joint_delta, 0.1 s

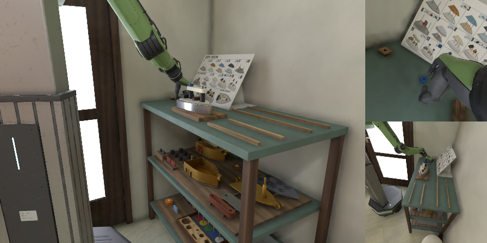R joints 9 30 66 -47 62, 511 -479 831, 16 4 -99, 55 -83 5, 20, tips 17 22 107, 17 72 107, 6 44 74, -10 40 66. Torso joints 841. Base. Camera -775 -401 1050, 96 -6 -26, -6 -100 -1

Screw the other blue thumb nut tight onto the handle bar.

R542492416547478499i500500500m500500500r500500500 B500500500
